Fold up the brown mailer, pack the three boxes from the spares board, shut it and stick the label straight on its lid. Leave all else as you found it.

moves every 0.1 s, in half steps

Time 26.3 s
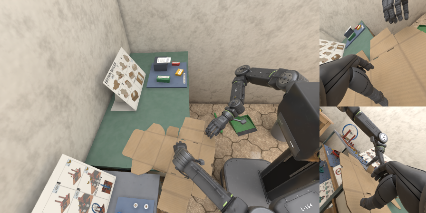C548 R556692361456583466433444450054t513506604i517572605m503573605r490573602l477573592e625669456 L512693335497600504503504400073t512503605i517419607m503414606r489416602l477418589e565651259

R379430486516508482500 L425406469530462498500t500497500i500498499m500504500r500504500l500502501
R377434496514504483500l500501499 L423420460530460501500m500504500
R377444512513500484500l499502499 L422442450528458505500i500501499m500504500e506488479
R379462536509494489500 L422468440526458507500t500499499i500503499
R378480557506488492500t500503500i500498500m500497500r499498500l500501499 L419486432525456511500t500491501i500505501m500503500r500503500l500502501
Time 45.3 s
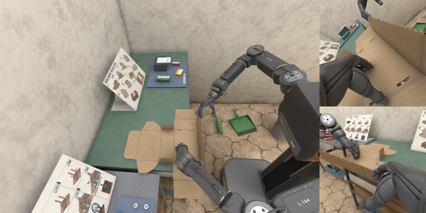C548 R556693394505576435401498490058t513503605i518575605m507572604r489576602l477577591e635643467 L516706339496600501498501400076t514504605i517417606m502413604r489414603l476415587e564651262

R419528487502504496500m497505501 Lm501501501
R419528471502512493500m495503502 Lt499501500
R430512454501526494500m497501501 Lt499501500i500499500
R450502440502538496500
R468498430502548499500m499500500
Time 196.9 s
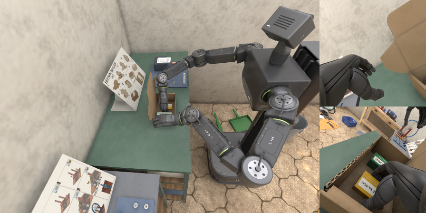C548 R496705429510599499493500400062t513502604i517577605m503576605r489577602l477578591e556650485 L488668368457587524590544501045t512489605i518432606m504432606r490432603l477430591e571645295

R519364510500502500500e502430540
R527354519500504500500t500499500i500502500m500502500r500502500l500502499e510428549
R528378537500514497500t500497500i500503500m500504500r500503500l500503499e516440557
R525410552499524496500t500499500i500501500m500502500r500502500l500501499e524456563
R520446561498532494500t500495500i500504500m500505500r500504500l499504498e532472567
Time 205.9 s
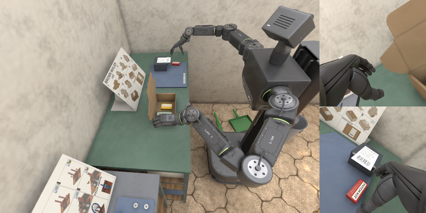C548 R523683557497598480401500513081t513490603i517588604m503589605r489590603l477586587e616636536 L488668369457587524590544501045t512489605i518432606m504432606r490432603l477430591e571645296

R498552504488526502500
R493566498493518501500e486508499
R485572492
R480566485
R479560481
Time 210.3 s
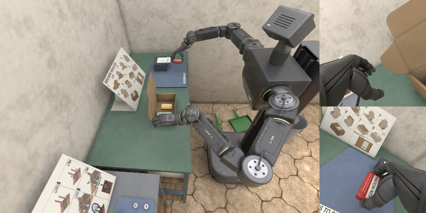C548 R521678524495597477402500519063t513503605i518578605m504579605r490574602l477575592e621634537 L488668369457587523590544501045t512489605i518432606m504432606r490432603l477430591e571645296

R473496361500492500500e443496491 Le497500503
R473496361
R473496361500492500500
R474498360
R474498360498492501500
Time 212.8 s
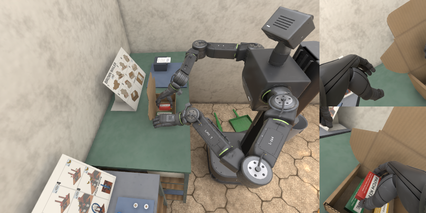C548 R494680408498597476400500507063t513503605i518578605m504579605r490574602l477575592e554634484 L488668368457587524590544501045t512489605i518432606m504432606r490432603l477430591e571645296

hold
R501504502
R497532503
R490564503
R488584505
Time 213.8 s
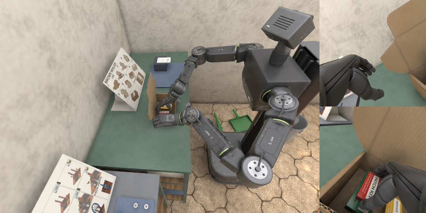C548 R491697408498597476400500507064t512502605i518578606m503579605r490574602l477575592e554644482 L488668368457587524590544501045t512489605i518432606m504432606r490432603l477430591e571645295

Rt500499500i500501500m500501500r500502500
Rt500498500i500502500m500502500r500503500l500501500
Rt500498500i500502500m500503500r500504500l500502500
Rt500494500i500506500m500506500r500509500l500507498
Rt500491499i500507499m500511500r500513500l500509496
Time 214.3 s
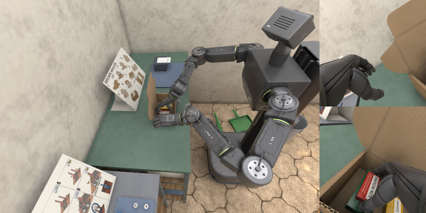C548 R491698408498597476400500507074t512497604i518584606m503583605r490580602l477579590e554645482 L488668368457587524590544501045t512489605i518432606m504432606r490432603l477430591e571645295

Rt501492499m500511500r500516499
Rm500509500r500511499l500507496
Ri500503499m500505500r500502500l500504498
Rr500497501
Rm500498500
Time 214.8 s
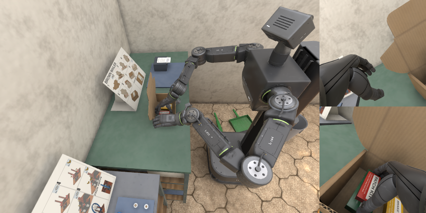C548 R491698408498597476400500507081t513490603i518586605m503594605r490591602l476587586e554645482 L488668368457587524590544501045t512489605i518432606m504432606r490432603l477430591e571645296

Rm500496500
Rm500495500
Rr500498500
hold
Rm500497501
Rm500497501r499500500
R503494503
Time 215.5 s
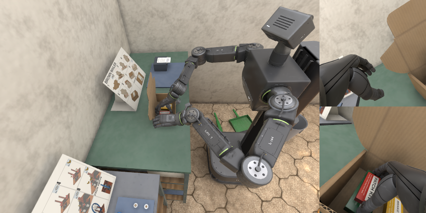C548 R491698408498597476400500507081t513490603i518587605m503590605r490588602l476587586e554645482 L488668368457587524590544501045t512489605i518432606m504432606r490432603l477430591e571645295

R507470505r500501500e499480506
R511440509m500497500e499464511
R517410527m500499500e504448530
R524396548m500501500e515442555
R527408579e527450576
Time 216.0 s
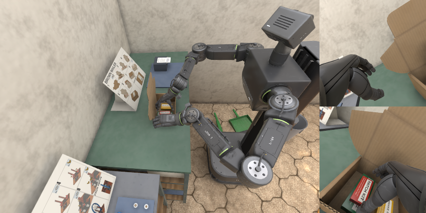C548 R493689410498597476400500507081t513490603i518587605m503587605r490589602l476587586e555638486 L488668368457587524590544501045t512489605i518432606m504432606r490432603l477430591e571645295

R528428605t500502501i500499500m500499500r500497500l500498501e539464593 L505500506500502497500t500498500i500502500m500502500r500502500l500502500
R524448626e552474603 L522506526504506486500t501494499e496496501
R522462635r500498500e562482605 L543516548509514474500t500497500m500503500r500502500l500504500e489498509
R519468641501500504500e569488604 L559524568513520463500t500497500i500502500m500501500r500503500e490500506
R514470642502502512500t500502500i500502499m500498499r500497500l500501500e575494599 L567526574517522457500t500493499i500505499m500503499r500505500l500505500e486500509
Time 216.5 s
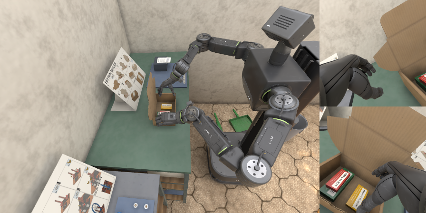C548 R497677432497597476400499507080t513492604i518582606m503586605r490587602l476585587e565633505 L493670374468590529594534498039t513485605i518434606m504435606r490434603l477433591e570645296

R504470630503504526500t500504501m500499500l500499501e574502589 L570530580518524453500t500497500i500505500m500504500
R496470613505506537500t500511502i500498500m500497500r500498500e571508576 L569532586517524455500t500495499m500503499
R488468598506508547500t500501500i500503499m500499500e565512565 L558534603514520460500t500501500m500501500
R485470591507508552500t500507501i500502499m500497500r500497500l500497502 L544538622507516468500t500497500i500502500m500501500r500503499l500503500
R484470587506510555500t500497499i500507498l500498501 L532542638504512476500t500492499i500504499m500502500
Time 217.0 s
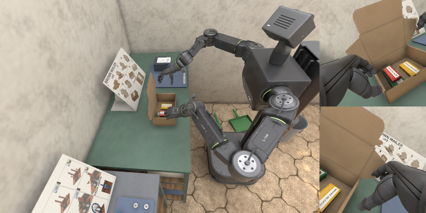C548 R496671453477595479403479510070t513499605i517579607m503584605r490584602l476584588e579634520 L505676389495592540599510487030t513481604i518439606m504438605r490438603l477437591e563647303

R478472583506510555500t500500499i500503498m500497500l500498501 L523540640500510482500t500499501i500502500m500504501r500502500
R462476570504510554500t500498499i500503498 L516530607t500496499i500504499m500502499e443518584
R442480556504510554500i500502499 Lt500504500i500500501m500502500
R420486538504512554500 L506506526t500503500
R411490525505512553500i500503498e467548470
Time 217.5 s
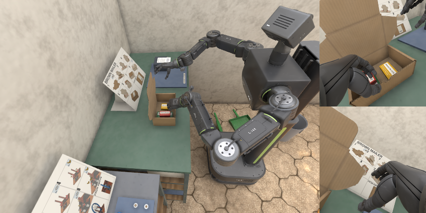C548 R487666468442580485419444515069t513498605i517579607m503581605r490581602l476582589e585640524 L509682410507592540598500482025t513478604i518442606m504441605r490441602l477439591e554650316

R428494513504510539500t500503500i500506498m500499500
R457498505502506524500t500512501i500502500m500497500 Li500500499
R483498501t500499500i501503498m500501500
Rm500501500
Ri500500499 L502498499
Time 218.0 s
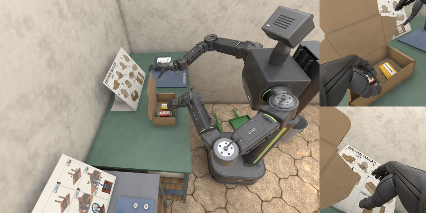C548 R477665470429569489430431517067t513501605i518581606m503580605r490581602l476582589e582645521 L509682410507591540598500482026t513480604i518442605m504441605r490441602l477439591e554650316

hold
Rt500499500i500499500 L502504499
L502522499
L503546500t500498500i500501500m499502500r500503500l500503500
L502564499t500497500m500501500
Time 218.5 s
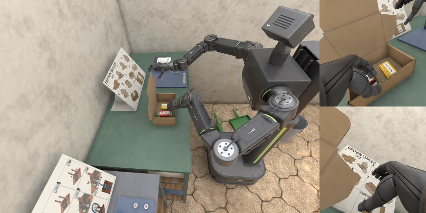C548 R477665470428569490430430517070t513498605i518581605m503581605r490581602l476582589e581645521 L509685410507591540598500482026t513480604i518442605m504442605r490441602l477440591e554651316

L501570502t501490498i500504499m500502499
L500554500t500500501i500500501m500500501
Lt500493499i500503500m500502500
Lt499503501i500499501
L504504499t500497499i500502499r500504500l500504500
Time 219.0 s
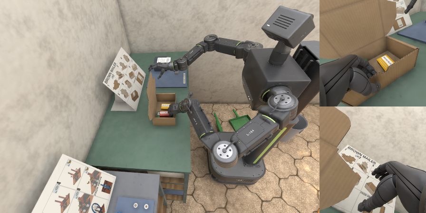C548 R477665470429569490430431517070t513498605i518581605m503581605r490581602l476582589e581645521 L509694410507591540598500482017t513473604i518444605m504444605r490444602l477442591e555656317

Lt501491498i500505499m500503499r500506500l500506500
Lt500497500i500505500m500505500l500504500
Lt500499501i500503501r500506500l500504500
Lt499501502i500502501m500504501r500506500l500504500
Lt500499501i500504500m500504500r500506500l500504500
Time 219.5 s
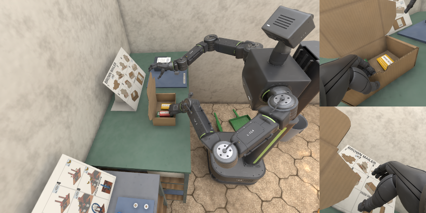C548 R477665470429569490430431517070t513498605i518581605m503581605r490581602l476582589e581645521 L509694410507591540598500482010t513471604i518449606m504449605r490452603l477449591e555656317

Lt500496500i500506500m500505500r500506500l500505500
Lt500494500i500506500m500505500l500504500
Li500506500m500505500l500504500
Li500504500m500505500r500501499l500503500
Lt501492497i499506498m500501499r500503499l500504500
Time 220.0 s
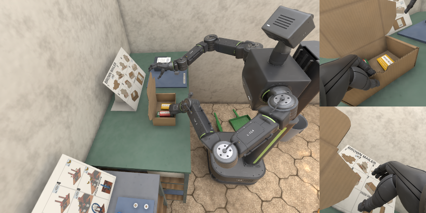C548 R477665470429569490430430517070t513498605i518581605m503581605r490581602l476582589e581645521 L509694410507591540598500482000t513467605i518454606m504455606r490457603l477455591e555656317

Lt502483492i499510495m500503497r500504498
Lt503477488i499512493m500504496
L502506499t502478489i499512494r501504498
L502510499t502478490i498513495m500505498l500502500
L502510499
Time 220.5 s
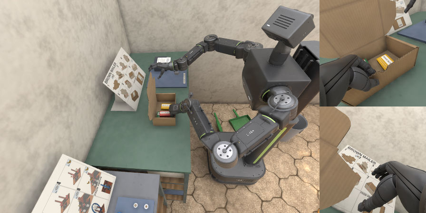C548 R477665470429569490430430517070t513498605i518581605m503581605r490581602l476582589e581645521 L509695410507591540598501482000t513466604i519455605m503456604r489457602l477458591e555657317

hold
Li500513494m501505498l501501500
L502510499
hold
hold
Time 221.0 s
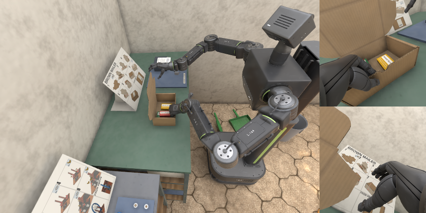C548 R477665470428569490430430517070t513498605i518581605m503581605r490581602l476582589e581645521 L509695410506591540598501482000t514466604i519456605m504456604r490458602l477459592e556657317

R475500498
R449502495
R436504480
R443502467
R473502452
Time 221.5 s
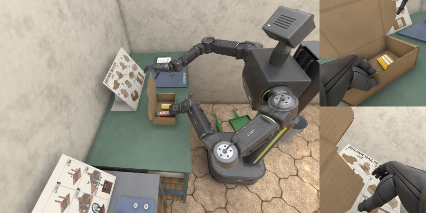C548 R468665467429569489430431517070t513498605i518581605m503581605r490581602l476582589e576646516 L509695410506591540598501482000t514466604i520456605m504456604r490458602l477459592e556657317

R505502446 Lt500478490m500504499r500502499
R540502451e496504495
R563502457e511504509
R575502458e513502513
R574502451499502498500t505499500
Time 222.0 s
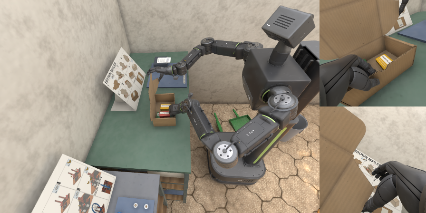C548 R476666459428569490430430517069t508499605i518581605m503581605r490581602l476582589e575647515 L508695410506591540598501482000t514465604i520455606m503456605r489458602l477459592e556657317

R559502443491504492500t506499500
R542504438482504481500t507499500 Lt499479490i497515493l500501500
R522506448473496473500t507499500
R506506464467488470500t506499500
R495504478464480470500
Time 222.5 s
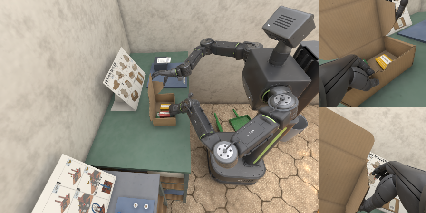C548 R482668449438575479422443524070t514498604i518581605m503581605r490581602l476582589e574647514 L509695410506591540598501482000t514465604i516455605m503456605r489458602l477460592e556657317

R490504485462476470500
R490502488462474470500
R488502486462474470500t501501500i500498500m500498500r500498500l500499501e499472506
R488502486462474470500t499508501i500496501l500498501
R488504486460476468500t500519500i500491501m500495500
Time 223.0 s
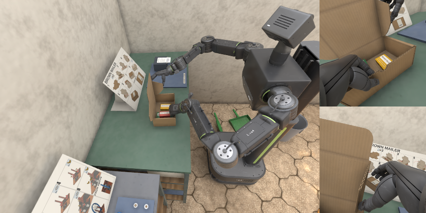C548 R481669446460577451409466521065t512501605i518578606m503579605r490580602l476580590e574643515 L509695410506591540598501482000t513465604i516455605m503456605r489458602l477460592e556657317

R488504486462476467500t500501500i500499500m500499500 Lt499480490i501514494m500505497
R487504485462478467500t501498499i500501499m500498500r500497500l500498501
R487502485466480471500t501494499i500501499m500498500r500496500l500497501
R490500485469482476500t502500500m500497500r500497500
R493498485475486479500i500499500m500499500r500496500l500496501 Lt497479490m501504498
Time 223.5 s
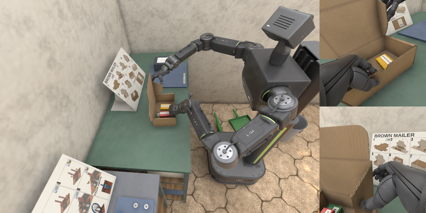C548 R479670442483569430401488513059t511504604i518575605m503575605r490576602l477577591e572638513 L508695410506591540598501483000t515466604i522455605m503457604r489458602l477460592e556657317

R494498487480490483500t502512500i500495500m500497500r500494500l500495501
R496498485484492484500t503526497i500487500m500494499
R496500485487494487500t504530495i499485499m500492499
R498500486489494491500t505537488i499479497m500487498r500496500l500496500 Lt496479490i494515493
R500500487492496494500i499482496m500488498r500493500l500493500
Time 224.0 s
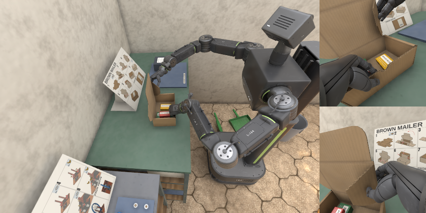C548 R478670440493563423400498508015t513535599i517560605m504564604r490569602l477570592e570639510 L508695410506591540598501483000t515466604i522455605m504457604r489458602l477460592e556657317

R503500487t502515495i500485497m500488499r500491500l500491500
R504500486t501501500i500493499m500495500
Rt500497501i501500500m500502500r500501500l500502500
R505500488t500499500i500502500m500504500r500504500
R504500489r500503500l500503500
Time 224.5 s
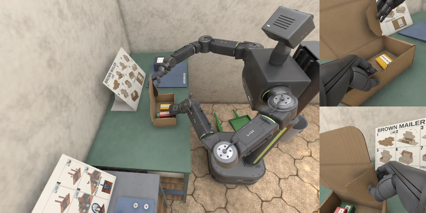C548 R478670438494562422400500508010t513537599i517559604m503561603r490565602l476567592e569640510 L508695410506591540598501483000t515466604i522455606m504457604r489458602l477460592e556657317

R503500487t500485506i500503501m500500502r500497500l501497500
R501500489i501503501m500498502r500495500
R499500490m500495502r500493500l500494500 Lt495479490i495517492
R498500494t501496501m500501500l500494500
R496500495t502515496i500493499m500500499r500497500
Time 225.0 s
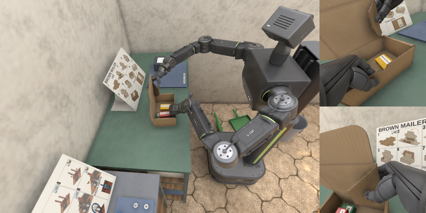C548 R478670437494562422400500507026t512523604i518562605m503560605r490560602l477560592e568640509 L509695410506591540598501482000t513465604i517455606m504456605r489458602l477460592e556657317

R495500494t504528489i499485497m500495498r500496499 Li499515493
R493500495t506539478i499478493m500489496r500494499
R493498495t505530482i499481493r500492498
R493498495t502518490i500483493m500491497r500492498l500497500 Li502514494
R495498497t501510496i500486495m500494498
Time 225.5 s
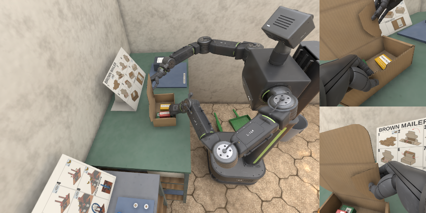C548 R476670437494562422400500508000t513541599i517554604m503555603r489555601l477557592e567640507 L509695410506591540598501482000t513465604i514455605m504456605r489458602l477460592e555657317

R493498495t502514493i500484494m501493498
Rt503518489i499482493m501493497r501493498
Rt503521487m501493497r501493498
Rt503522487i500480492m500491497l500498500
hold
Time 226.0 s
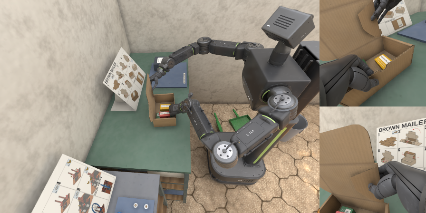C548 R475670436494562422400500507000t514540600i522552604m504553604r490554601l477555592e566641507 L509695410506591540598501482000t513465604i515455605m504456605r489458602l477460592e555657317

Rt503522487i498480491m500490497r500493498l500498500
Rt503524485i492482492l500498500
hold
Rt503526484m500492496r501492497
Rt503522487i494484492m500493496 Lt496480491i502516493r501501500
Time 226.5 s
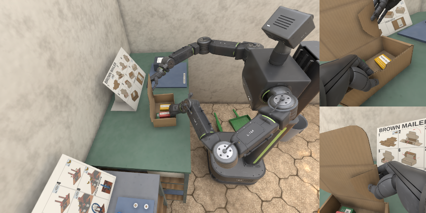C548 R475669436494562422400500507000t513539601i522551604m503553604r489553602l477553592e566641506 L509695410506591540598501482000t513465604i515454605m504456605r489458602l477460592e555657317

Rt504525485i495481491m501492496
Rm501491496
R501500502500496500500t505526485i499480491m501490496l500499500
R500498500t504521489i499483493m500491496r501493497
R500498500500494500500t503517492i500486495m500492497
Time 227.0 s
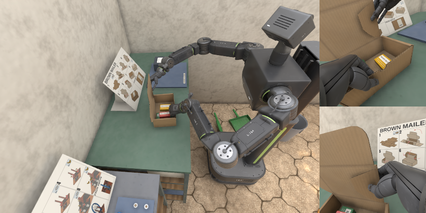C548 R475669436495562421400499506000t512539602i516551604m503553604r490553602l477552592e566641506 L509695410506591540598501482000t512465604i515454606m504455605r490458602l477460592e555657317

R500498500502494499500t501509496i500493497m500496498r500497499
R501498502500492497500t500501499i501500500m501500500r500501500l500501500
R501496502500492500500t500500499m500501500 L503506500t497490496i502509497m500503499r500501500
R500496503500492500500t500500499i500501500m500501500r500502500l500502500 L503504500500496497500t500501500i500501500m500501500r500501500
R499494506500494500500r500501500 L503502500500492497500i499499500m500499500r500499500l500499500
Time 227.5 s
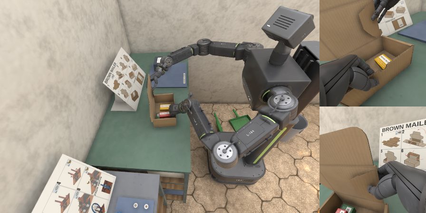C548 R475669436499562421400500501006t512536602i517554605m503554605r490555602l477553592e566643505 L508695410506591540599501483000t513466604i515453606m503455605r490457603l477460592e555657317

R501494507500494500500t500501499m500501499r500501500l500502500 L503500500499490498500t500501500i499499500m500498500r500498500l500498500
R502494512t500495500i500505500m500506500r500505500l500507500 L503496500500488500500t500499500i500500499m500499500r500499500l500499500
R504494517t501485501i500510500m500510500r500507500l500509500 L503494500500488500500t500500499i500500499m500499500r500499500l500499500
R505494527503500503500t501485502m500507501r500505500l500507500e505496509 L500492500500490500500t500504499i499495499m500495499r500495500l500495500
R505494537506502508500t502481501i500509500m500506500r500506500l500507500e513492518 Lt500512499i500488499m500488499r500490499l499481501
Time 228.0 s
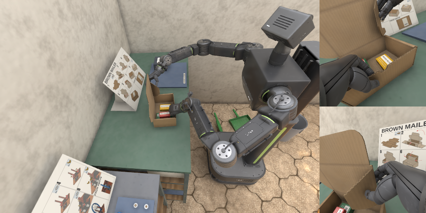C548 R475668440501562422400499499029t512522603i517564605m503563605r490561602l477562592e566644506 L508695410504591540600500490005t513469604i514450605m503451605r490454603l477457592e555658318

R507490552513506515500t502484501i500503501m500502501r500503500e520482530 Lt500514500i501487500m500488500r500486500l500480500
R507486565521510525500t501493500i500499500m500500501 L502498499t500510501i502492501r500489500l500486500
R518486574527510527500t500500501i500497500m500499500 Li502498501m500497501
R533490577533506524500t499504501 Li502501500
R559498573536496515500 L502480499
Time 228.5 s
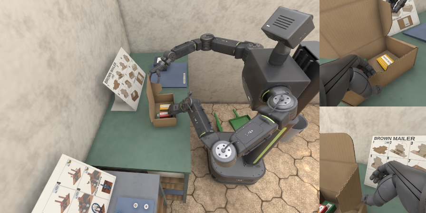C548 R477667452487573432401485503037t513514605i517564605m503563605r490564602l477565592e573639514 L508694410504591540600500491027t513481605i517441605m503441605r490441602l477440592e555658318

R584510566538488502500 L502446499e492470496
R603520536539484491500t500502499r500498500l500498500 L499420480499498506500t500501500i501498500m500498500r500498500l500498500e496456485
R614530496537486488500t501511498i500495500m500497500 L495414450497496513500
R618534454534490487500t500502500i500498500m500498500l500500499 L490426417497494521500t500504500i500496500m500496500r500496500l500495499
R615536422531496490500t500511498i500495499m500497499l500500499 L486444387495494528500
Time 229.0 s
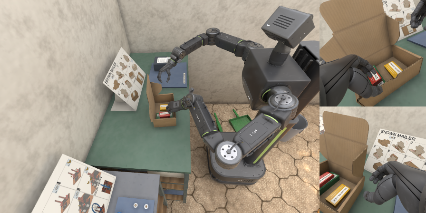C548 R494671457494586449401489493028t513521604i517560605m503562605r490562602l477564592e583634523 L507683405499592540600505492030t513482605i518439605m503439605r490439602l477437592e556651313

R599538397526498491500t499498501i500499500m500499500r500499500l500499500 L482458369496492532500t500505500i500496500m500496500r500495500l500495500
R570540379518496490500t500506499i500497500m500498500r500497500l500496500 L481468362494492534500t500504500i500496500m500497500
R545542366511494488500t502519494i500489498m500494499e429504440 L480470363494492534500t500504500i500496500m500496500r500496500l500496500e587478414
R525542359505494488500t500501500i501500500m500500501e416508422 L478472367493492535500t500504500i500496500m500496500r500496500l500497500e588474421
R515536378502494490500t499493502i500502501m500500501 L472472388493490535500t500504500i500496500m500496500r500496500l500496500
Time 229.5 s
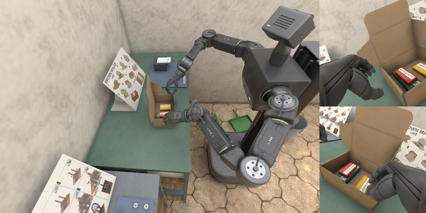C548 R507680433502591460401498489012t513531602i518554604m503558605r490559602l476561591e575634516 L501675378475590536596528497043t513488605i518433605m503433605r490432602l477430592e571647296

R510524419 L462474420493488535500t500504500i500496500m500496500r500496500
R507512458500498497500 L450474453493486532500t500504500i500496500m500496500r500496500l500497500
L441476476493484532500t500505500i500496500m500496500r500496500
R503500497 L436476489493482532500i500496500m500496500r500496500l501499500
L434476493493480532500t500505500i500496500m500496500r500496500l500496499
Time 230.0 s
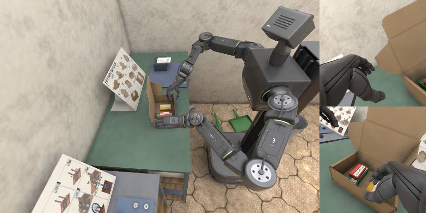C548 R508682425505592460401500488026t512520605i517559606m503559606r490559602l476560591e569635510 L490670369453584529588548504055t512494605i518427605m503427605r490426603l477426592e574647293

L434476493493480532500t500504500i500496500m500496500r500496500l500497499
L435476494493480532500t500505500i500496500m500496500r500496500l500496499
L434476495491480533500t500505500i500496500m500496500r500496500l500496498
L434476495491480533500t500505500i500496500m500495500r500496500l500496498e462522539
L444480495492484528500t500503500i500497500l500497499
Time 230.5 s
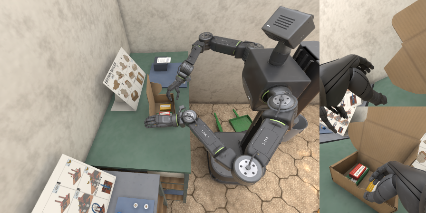C548 R508682425505592460401500488026t512520605i517558606m503559606r490559602l476560591e569635510 L476666367434573517575565512068t512501605i518421605m503420605r490420603l477422591e568652300

Lm500498500
L483492498
L496496501
hold
L501498502501500502500
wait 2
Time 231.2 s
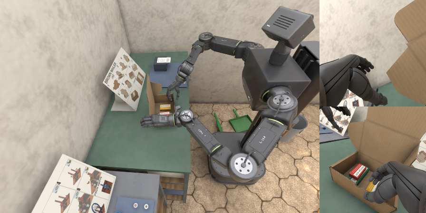C548 R508682425505591460401500488026t512520605i517558606m503559606r490559602l476560591e569635510 L473665367429569514571569514070t512502605i518420605m503419605r490419603l477419589e566653302

hold
R503522500
R501546502t501503500i500497500m500497500r500498500l500497500
R500568500t501508498i500496499m500498499r500497500
R500572500500498500500t500503500i500498500m500497500r500499500
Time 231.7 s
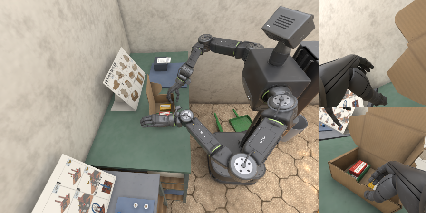C548 R508689425505591460401500488020t513524604i517556605m503557605r490557602l476558591e569638510 L473665367429569515571569514070t512502605i518420605m503419605r490419603l477419589e566653302

R502556499i500499500r500499500
Rm500499500
Rt500499500
Rt500504500i500497500m500497500r500498500l501497500
Rt500506500i500494500m500495500r500496501l501495500
